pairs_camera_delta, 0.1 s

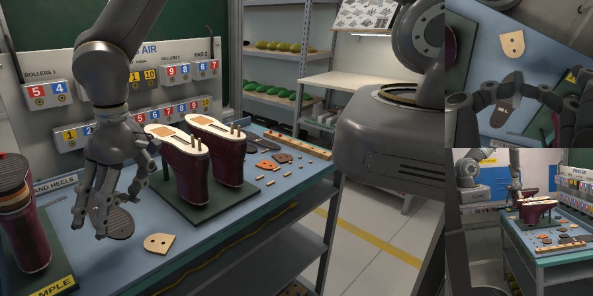R -199 105 600, 2 91 42, -49 38 -79, 7, tips 0 -18 158, 30 94 176, 0 12 159, -30 99 175. Base. Camera 479, -2 -91 -42

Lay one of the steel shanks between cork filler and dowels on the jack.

position x=+16 y=-47 z=+19 rotation rx=+0.1 ry=+4.5 rz=+2.1 grip=-7 thumb thumb_x=+0 thumb_y=+4 thumb_z=-3 index index_x=+0 index_y=+0 index_z=+0 middle middle_x=+0 middle_y=-5 middle_z=-3 ring ring_x=+0 ring_y=+0 ring_z=+0 | base forward=+0 left=+0 turn_left=+0.0
